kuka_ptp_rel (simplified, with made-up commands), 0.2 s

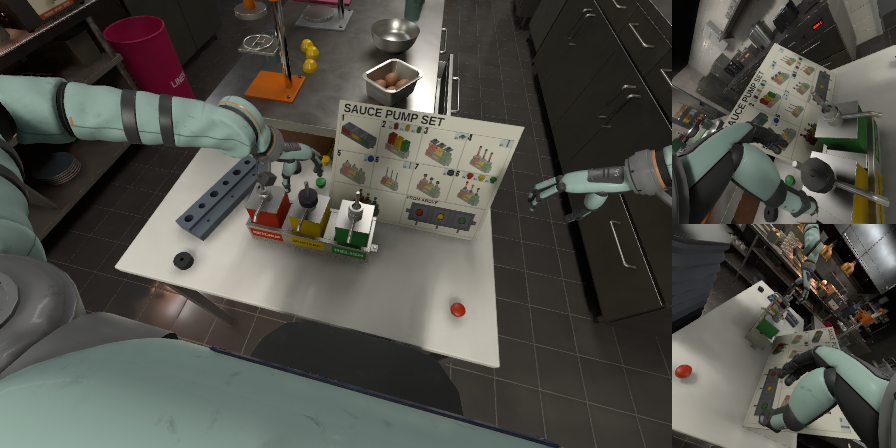R joints 35 69 -29 97 129 -86 -25, 440 -299 287, 0 0 -100, 26 97 0, 44, tips 12 11 105, 18 67 106, 3 67 106. L joints 70 72 -84 118 71 -44 48, 443 184 245, 0 0 -100, -78 62 0, 68, tips 14 1 105, 20 -80 106, 5 -80 105. Torso joints 385. Base. Head 14 57. Camera 69 16 703, 51 13 -85, 24 -97 0

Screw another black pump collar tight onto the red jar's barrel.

R: PTP_REL {A1 -0.02, A2 0.03, A3 0.01, A4 0.08, A5 -0.02, A6 0.03, A7 0.04}
R: GRIP(44.2)
L: PTP_REL {A1 1.02, A2 4.77, A3 -0.81, A4 -1.10, A5 7.59, A6 3.66, A7 -11.04}
L: GRIP(70.3)
